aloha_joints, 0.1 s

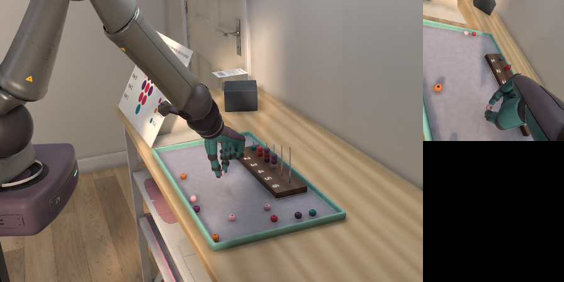R joints 13 36 33 115 48 11 -95, 470 198 53, 0 0 -100, 51 86 0, 2, tips 15 34 125, 16 59 126, 7 44 68, -10 40 60, -21 40 54. Torso joints 689. Camera 521 -921 598, -6 92 -39, 100 4 -5
[0.224, 0.628, 0.571, 2.012, 0.844, 0.195, -1.653, 0.03, 0.015, 0.034, 0.125, 0.016, 0.059, 0.126, 0.007, 0.044, 0.068, -0.010, 0.040, 0.060, -0.021, 0.040, 0.054, 0.689]

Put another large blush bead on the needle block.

[0.005, 0.597, 0.347, 1.816, 0.739, 0.373, -1.437, 0.00, 0.016, 0.045, 0.122, 0.017, 0.050, 0.123, 0.006, 0.044, 0.065, -0.010, 0.041, 0.057, -0.021, 0.041, 0.053, 0.689]
